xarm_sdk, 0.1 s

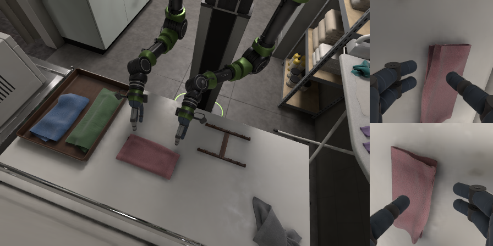R 547 -201 928, 52 14 -84, -81 -24 -54, 55, tips 0 -37 145, 12 35 146, -12 35 147. L 551 -4 927, 56 -1 -83, 83 0 56, 37, tips 0 28 145, 12 -26 146, -12 -26 146. Base. Camera 859 59 1628, -48 -8 -87, -32 94 9
right.set_servo_cartesian([547.2, -201.3, 927.7, -147.5, -0.6, -74.1])
right.set_gripper_position(369)
right.move_thumb(0.0, -36.5, 145.2)
right.move_index(11.5, 35.3, 146.4)
right.move_middle(-11.5, 35.3, 146.5)
left.set_servo_cartesian([550.5, -4.4, 927.2, 145.9, 0.3, 89.8])
left.set_gripper_position(247)
left.move_thumb(0.0, 27.5, 145.4)
left.move_index(11.5, -26.4, 146.4)
left.move_middle(-11.5, -26.0, 146.3)
base.move(0.0, 0.0, 0.0)

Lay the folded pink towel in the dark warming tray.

right.set_servo_cartesian([560.1, -199.2, 929.4, -152.1, -0.3, -66.0])
right.set_gripper_position(423)
right.move_thumb(0.0, -40.1, 145.1)
right.move_index(11.5, 39.3, 146.3)
right.move_middle(-11.5, 39.3, 146.4)
left.set_servo_cartesian([550.8, -4.4, 927.1, 145.8, 0.2, 89.8])
left.move_index(11.5, -26.5, 146.3)
left.move_middle(-11.5, -26.3, 146.2)
base.move(-0.1, -0.2, 0.0)
